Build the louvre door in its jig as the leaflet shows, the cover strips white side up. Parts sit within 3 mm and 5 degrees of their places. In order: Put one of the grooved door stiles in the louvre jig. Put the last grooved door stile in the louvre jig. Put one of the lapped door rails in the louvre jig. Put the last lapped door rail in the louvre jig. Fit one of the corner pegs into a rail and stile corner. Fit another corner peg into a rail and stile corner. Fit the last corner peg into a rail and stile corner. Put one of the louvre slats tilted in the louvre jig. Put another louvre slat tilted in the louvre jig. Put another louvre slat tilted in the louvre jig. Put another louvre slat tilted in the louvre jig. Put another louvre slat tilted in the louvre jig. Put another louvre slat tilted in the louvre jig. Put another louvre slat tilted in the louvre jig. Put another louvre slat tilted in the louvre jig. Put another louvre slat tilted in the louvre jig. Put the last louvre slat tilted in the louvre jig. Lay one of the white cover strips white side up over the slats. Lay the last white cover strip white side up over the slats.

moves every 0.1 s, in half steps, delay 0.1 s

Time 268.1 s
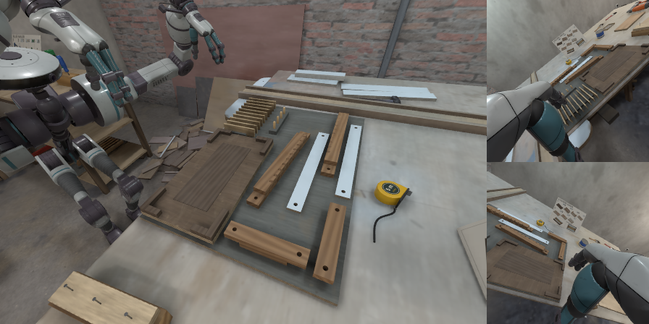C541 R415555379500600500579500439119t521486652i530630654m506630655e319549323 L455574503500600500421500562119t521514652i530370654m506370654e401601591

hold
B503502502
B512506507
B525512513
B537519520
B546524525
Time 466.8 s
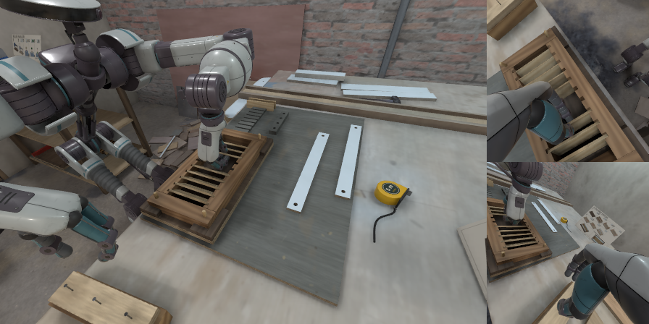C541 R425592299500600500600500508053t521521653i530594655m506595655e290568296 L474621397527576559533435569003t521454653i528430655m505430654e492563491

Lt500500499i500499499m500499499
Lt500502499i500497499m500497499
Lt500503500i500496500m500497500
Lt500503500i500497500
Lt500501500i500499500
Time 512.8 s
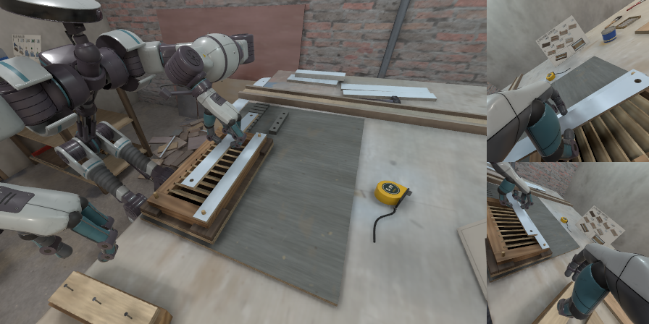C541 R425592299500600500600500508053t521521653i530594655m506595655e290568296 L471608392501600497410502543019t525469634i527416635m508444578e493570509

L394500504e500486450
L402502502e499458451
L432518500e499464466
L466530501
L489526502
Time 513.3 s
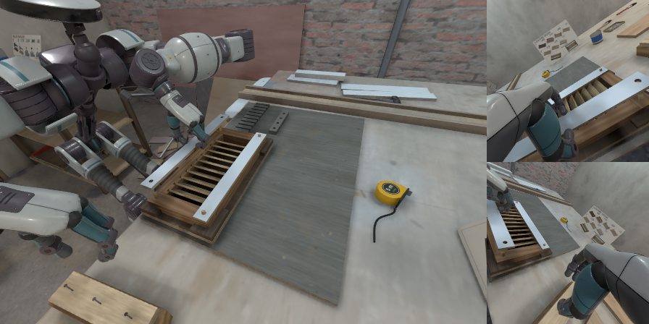C541 R424592299500600500600500508053t521521653i530594655m506595655e290568296 L451610392500600497410501543019t525469634i527416635m508444578e492565499

hold
hold
hold
hold
Lt502478490
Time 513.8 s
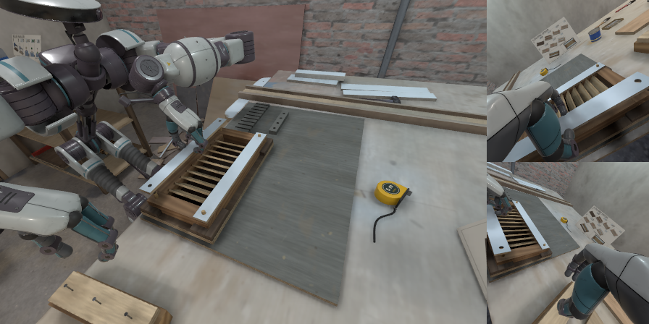C541 R424592299500600500600500508053t521521653i530594655m506595655e290568296 L450613393499600498410500543019t525469634i527416635m508444578e493566499

hold
hold
hold
L501512498501498503500
L503524499502496504500
L503526499
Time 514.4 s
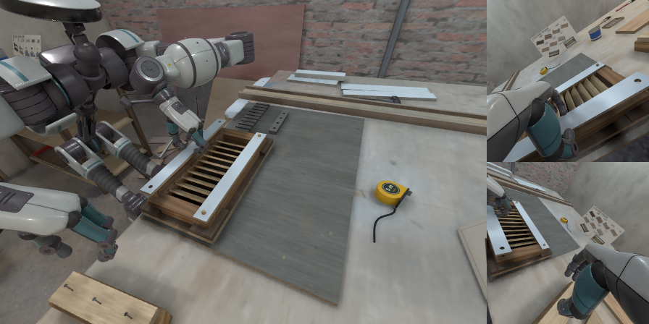C541 R424592299500600500600500508053t521521653i530594655m506595655e290568296 L451615392498600498409499542019t525469634i527415635m508444578e493568499

L503520499502500501500
L500516500
L500514500
L500518500
L500520500e501506503
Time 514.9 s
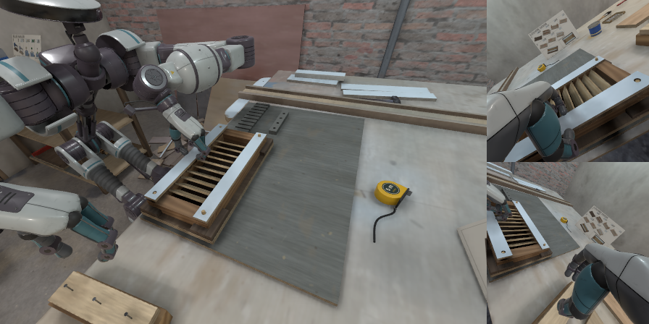C541 R425592299500600500600500508053t521521653i530594655m506595655e290568296 L451620392497600499409498542019t525469634i527416635m508444578e493571499

L500514500
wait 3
Lt502488496i501511496
Lt500499500i500501500
Lt500501500i500499500
Lt500501500
Lt500501500i500499500
Lt500502500i500499500
Lt500506500i499495500m500500501
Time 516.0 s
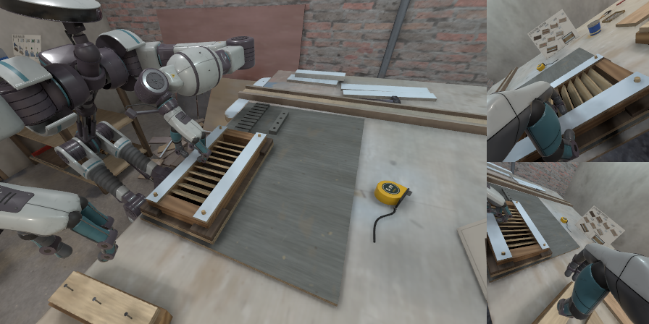C541 R425592299500600500600500508053t521521653i530594655m506595655e290568296 L451622392497600499409498542022t525471634i527414635m508444578e493571499

Lt499508500i498492500m500501506
Lt499505500i498494500m500500507
Lt499500500i499498500m500500507
L500488500t500498499m500500507
L502466501i500501500m500501506
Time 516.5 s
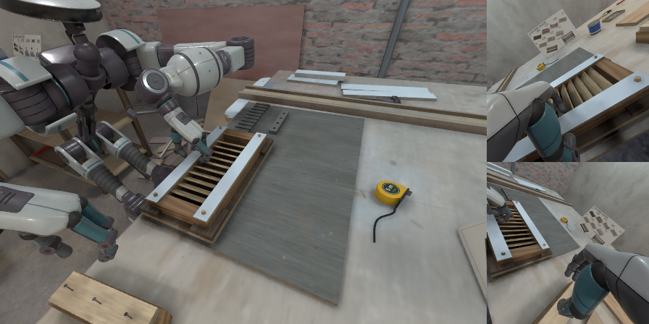C541 R425592299500600500600500508053t521521653i530594655m506595655e290568296 L451622392497600499409498542031t524477634i525407635m508444586e493571499

L510444507m500501505
L523430516e500458529
L537426527501498498500e498452542
L545428533501498496500e497456551
L547432534
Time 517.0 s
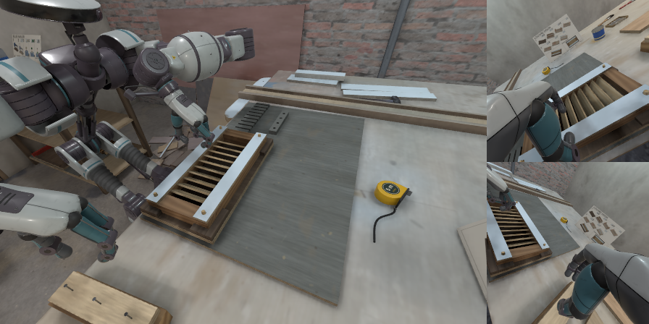C541 R425592299500600500600500508053t521521653i530594655m506595655e290568296 L457605397498600499409499541029t524476633i525407635m508445593e492561508

L544436532501500498500
L538444526501500498500
L528458519
L517476511501500498500
L507490504
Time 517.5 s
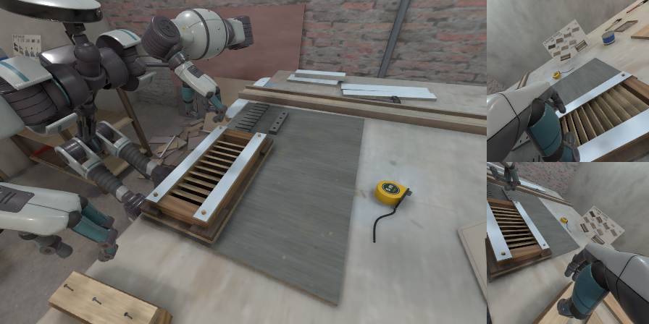C541 R425592299500600500600500508053t521521653i530594655m506595655e290568296 L467591404500600499409500541029t524476633i525407635m508445593e491556518

hold
hold
hold
hold
hold
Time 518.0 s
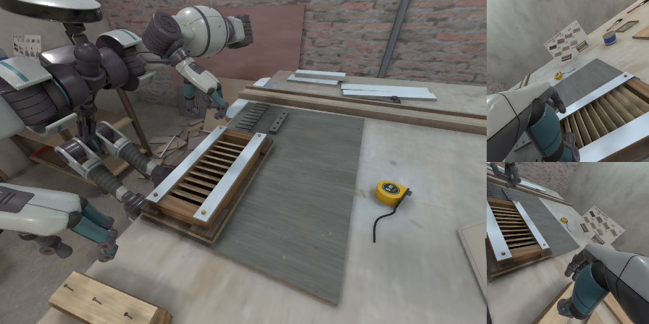C541 R425592299500600500600500508053t521521653i530594655m506595655e290568296 L467590404501600500409501541029t524476633i525407635m508445593e491556518

hold
hold
hold
hold
hold
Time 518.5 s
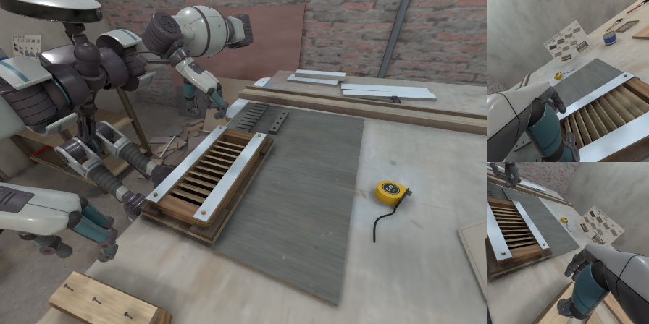C541 R425592299500600500600500508053t521521653i530594655m506595655e290568296 L467590404501600500409501541029t524476633i525407635m508445593e491556518

done
